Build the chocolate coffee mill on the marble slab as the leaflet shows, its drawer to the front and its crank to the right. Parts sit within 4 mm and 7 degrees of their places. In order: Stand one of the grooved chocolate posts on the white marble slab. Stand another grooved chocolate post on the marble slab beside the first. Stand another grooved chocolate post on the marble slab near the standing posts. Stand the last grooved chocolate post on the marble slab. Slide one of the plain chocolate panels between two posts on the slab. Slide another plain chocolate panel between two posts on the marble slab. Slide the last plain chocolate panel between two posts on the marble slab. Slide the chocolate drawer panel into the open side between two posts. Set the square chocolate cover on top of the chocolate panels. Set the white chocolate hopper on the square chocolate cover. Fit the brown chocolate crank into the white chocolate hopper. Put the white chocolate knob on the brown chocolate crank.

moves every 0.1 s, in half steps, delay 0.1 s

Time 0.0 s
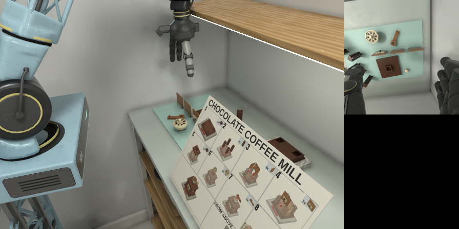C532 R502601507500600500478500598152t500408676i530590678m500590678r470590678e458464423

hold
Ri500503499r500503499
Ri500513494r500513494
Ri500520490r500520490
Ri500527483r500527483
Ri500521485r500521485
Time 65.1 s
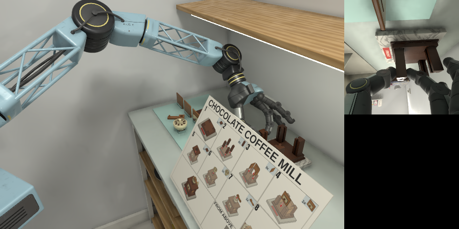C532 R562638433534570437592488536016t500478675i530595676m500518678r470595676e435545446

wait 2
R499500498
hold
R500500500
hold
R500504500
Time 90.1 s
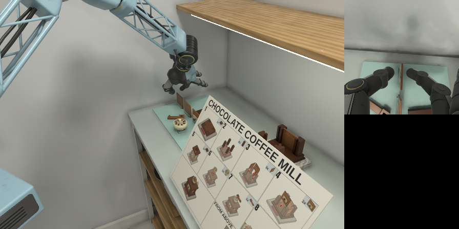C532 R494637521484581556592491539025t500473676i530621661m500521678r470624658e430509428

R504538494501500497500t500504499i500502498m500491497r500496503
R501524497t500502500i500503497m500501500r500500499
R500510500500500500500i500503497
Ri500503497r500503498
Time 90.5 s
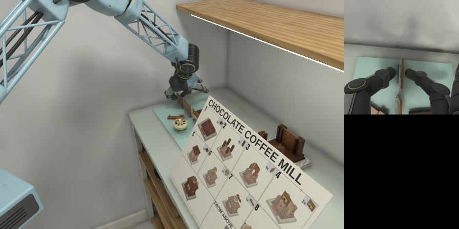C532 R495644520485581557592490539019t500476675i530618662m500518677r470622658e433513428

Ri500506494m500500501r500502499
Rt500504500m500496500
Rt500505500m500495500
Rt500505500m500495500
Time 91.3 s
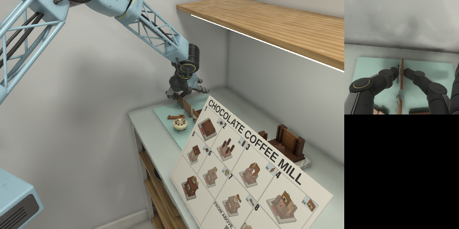C532 R495644520484581556592491539005t500484676i530619662m500512678r470623659e434513428

Rt500505500m500495500
Rt500501500m500498499
Rt500504498i500504496m500491496r500500499
Rt500509496i500500499m500485493r500496503
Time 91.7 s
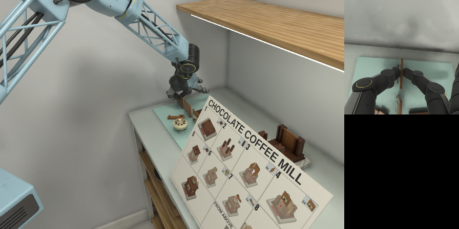C532 R495644520484581556592491539001t500486676i530618662m500511678r470622660e434513428

Rt500511495i500496503m500483492r500493506
Rt500511495i500495504m500483492r500493505
Ri500496503r500495504
Ri500498501r500496503
Ri500498501m500483492r500494504
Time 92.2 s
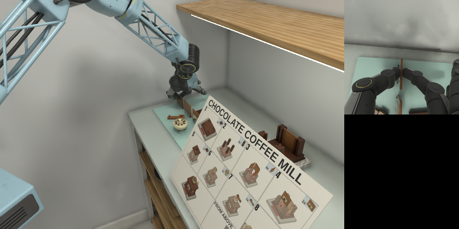C532 R495644520484581556592491539000t500487675i530611668m500510678r470612668e434513428

R500496500i500498502r500497502
R500478500i500495503
R503454501i500496502r500499501
R509432500i500500499
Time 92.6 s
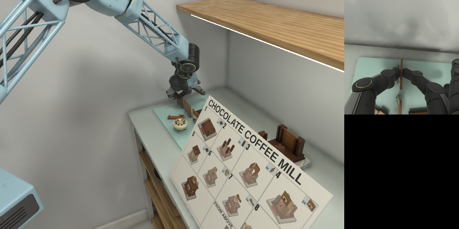C532 R495642520484581556592491539000t500487675i530608670m500510678r470608671e433512428

R514424498500504500500
R530434484500512500500r500501499
R545446468503522501500
R556468455503530501500r500500499
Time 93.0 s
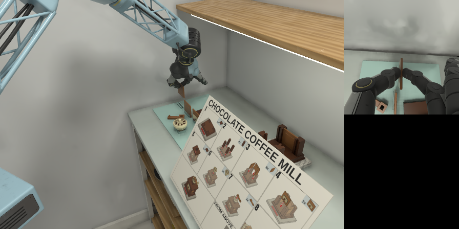C532 R498628519487581557593491535000t500487675i530601674m500510678r470606671e430506424

R560482448503536501500r500497502
R559492447503538501500r500494503
R563494445502536499500e499484483
R563494440502536499500e497484484
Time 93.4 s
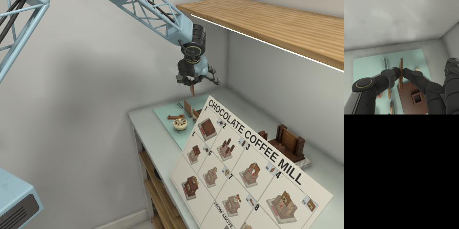C532 R512623508502580560599491508000t500487675i530601674m500510678r470603673e430499417

R559492438502536499500i500506496r500496502e498482481
R560490429502538499500e498480477
R559492422502538499500r500496502e498480477
R558492414502538499500
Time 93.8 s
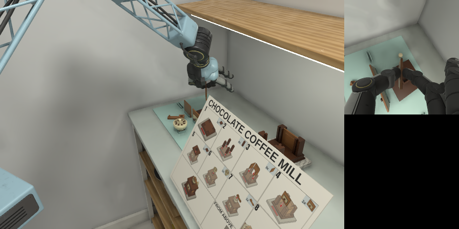C532 R526622494518579559598492481000t500487675i530602674m500510678r470598675e430496413

R557488408500536500500
R553490405500534500500
R552490406500534500500
R550490402500534500500
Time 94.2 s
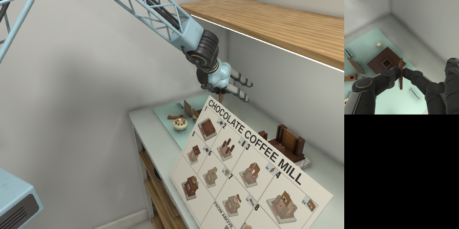C532 R536620477531578554591492460000t500487675i530602674m500510678r470597676e430493408

R549490401500532500500e500488480
R550492402500532500500e501492484
R551492404500532500500e504494485
R550494407500532500500e506496489
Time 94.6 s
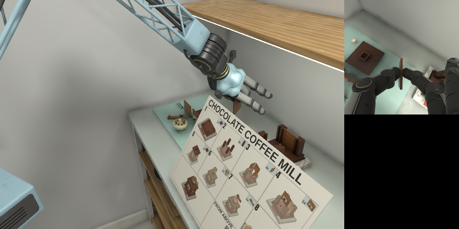C532 R547618456542578546579493439000t500487675i530602674m500510678r470597676e431490403

R551496409500532500500e507500492
R547498419500528500500e509504496
R544498427500526500500
R540498433501524502500
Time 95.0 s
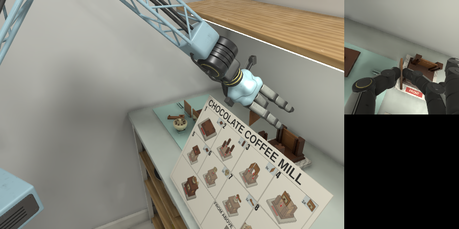C532 R558617437551578536564494423000t500487675i530602674m500510678r470597676e433490401

R541498435501524502500
R542500437501524502500
R542500437498524501500
R538500443498522501500
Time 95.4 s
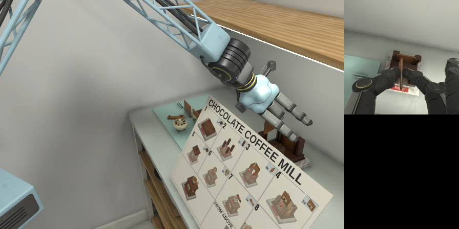C532 R567617423555579528549496413000t500487675i530602674m500510678r470597676e436492401

R533500452500518500500
R520500471500510500500
R508500488500504500500
hold
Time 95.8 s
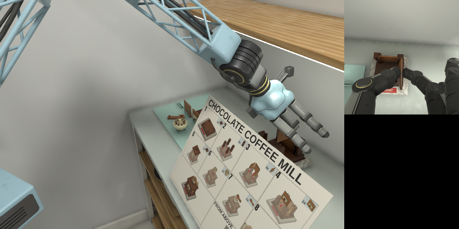C532 R574617413557579520538496408000t500487675i530602674m500510678r470597676e439495403

hold
hold
R498500501e502496490
Re508488470
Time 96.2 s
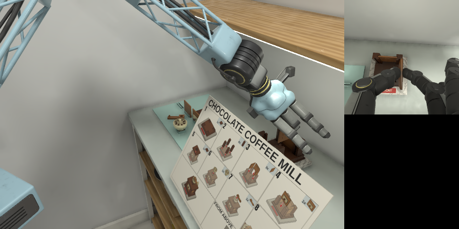C532 R574617413558579520538496408000t500487675i530602674m500510678r470597676e439496403

R500500500e511484457
R500500500e513484457
Re512486459
Re512488459
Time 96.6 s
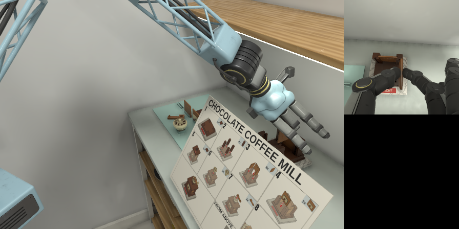C532 R574617413558579520538496407000t500487675i530602674m500510678r470597676e441493396

Re511490462
Re511492466
Re510494469
Re508494470
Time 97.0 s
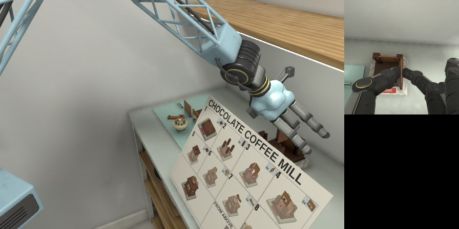C532 R574617413558579520538496407000t500487675i530602674m500510678r470597676e443491388

R499500503e509496472
Re507496477
hold
hold
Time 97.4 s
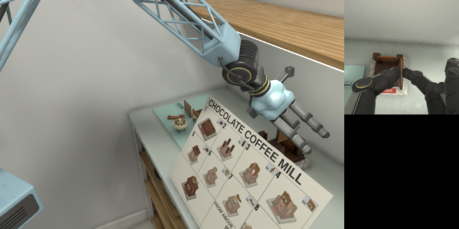C532 R574617413558579520537496407000t500487675i530602674m500510678r470597676e445490383

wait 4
R500500500
R500502500e505502496
R501504502498500501500e506502493
R503506501499500503500e507504492
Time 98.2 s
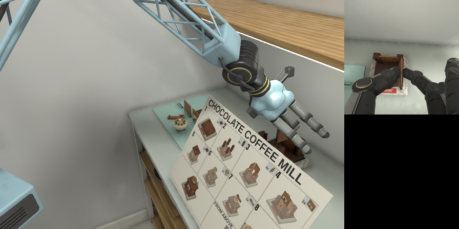C532 R574617413558579520538496407000t500487675i530602674m500510678r470597676e445490382

R502506504e507504492
R502506504e508504490
R503504503500502500500e510504489
R505504502e512504488
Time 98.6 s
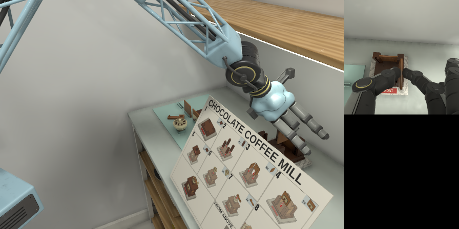C532 R574619414557580519538496407000t500487675i530602674m500510678r470597676e447490381

R505504502e511504486
R506504504e511504486
R508502503e511506486
R507502506e509504487
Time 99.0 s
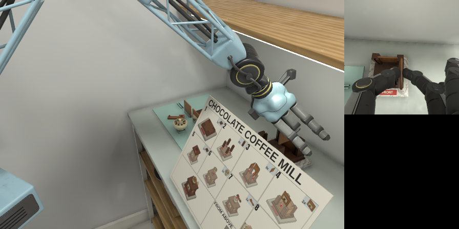C532 R576620414557580519537496407000t500487675i530602674m500510678r470597676e449491378

R508500503e509504487
R508498503499502498500e509502487
R506498504e508502488
R504500505
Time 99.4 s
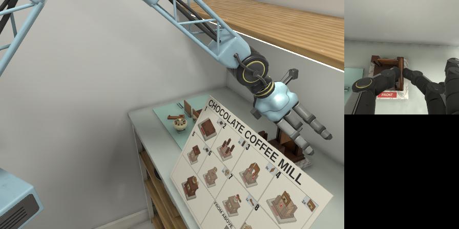C532 R577620414557580518536495407000t500487675i530602674m500510678r470597676e451492375

R503500503502500499500
R503500501
hold
hold
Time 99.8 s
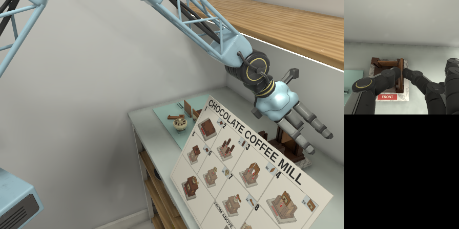C532 R578620415558580518536496407000t500487675i530602674m500510678r470597676e452493374

hold
R500502500497500499500
R500504500
R502506504496502500500
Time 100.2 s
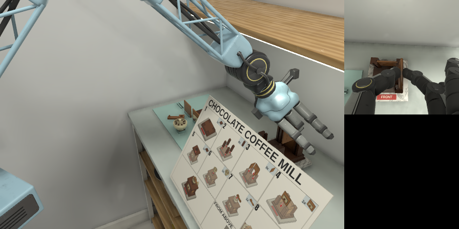C532 R579620415558580518536495407000t500487675i530602674m500510678r470597676e452493375

R502506499496502500500
hold
hold
hold
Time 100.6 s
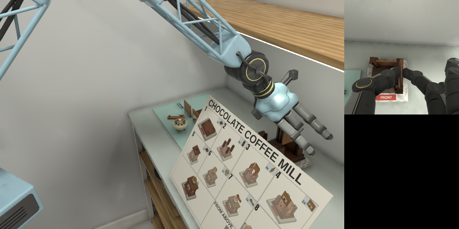C532 R579621415558580516535493407000t500487675i530602674m500510678r470597676e452494378

hold
R500504500
R500506500
R500510500
R500510500501500502500
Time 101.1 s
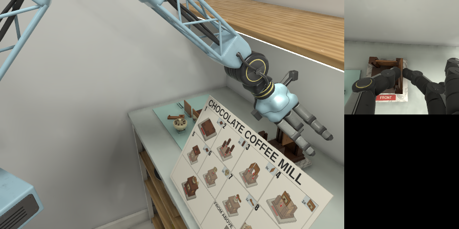C532 R579622415558580516535493407000t500487675i530602674m500510678r470597676e452494378

R500512500
R500510500
R498506501498500501500
hold
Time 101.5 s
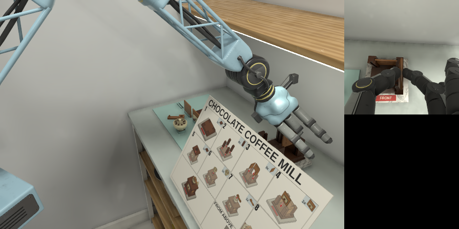C532 R579625415557580516535493407000t500487675i530602674m500510678r470597676e453495378

R500500500
hold
R500504500
R500518500
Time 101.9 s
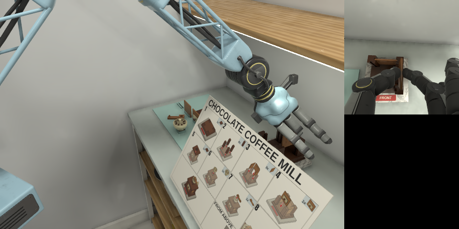C532 R579625415557581515535493407000t500487675i530602674m500510678r470597676e453495379

R500534500
R501548502
R501548502
R500542500
